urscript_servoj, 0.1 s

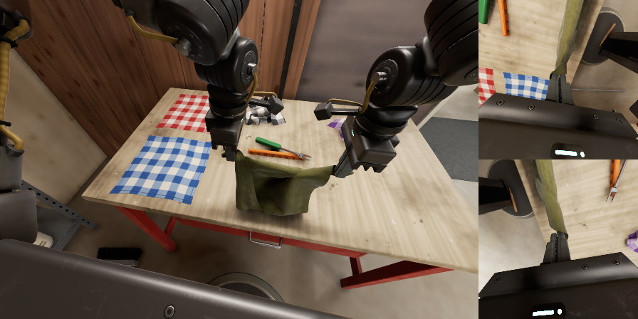R joints 131 25 -109 129 -66 29 104, 398 -163 1014, 0 0 -100, 100 0 0, 2. L joints 129 14 -105 122 -65 29 111, 400 85 1014, 0 0 -100, -100 -1 0, 2. Torso joints 648. Base. Camera 125 14 1339, 63 12 -77, 18 -98 0
servoj([2.2929, 0.4419, -1.9038, 2.2549, -1.1452, 0.5000, 1.8083]) # right
rq_move(251) # right
servoj([2.2448, 0.2391, -1.8252, 2.1341, -1.1370, 0.5071, 1.9313]) # left
rq_move(251) # left
set_torso([0.648])
set_base([0.000, 0.000, 0.0000])

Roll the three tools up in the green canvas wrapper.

servoj([2.2490, 0.4287, -1.9388, 2.2117, -1.1447, 0.4509, 1.7636]) # right
rq_move(255) # right
servoj([2.2041, 0.2321, -1.8604, 2.0983, -1.1391, 0.4625, 1.8871]) # left
rq_move(255) # left
set_base([0.000, 0.000, -0.0001])
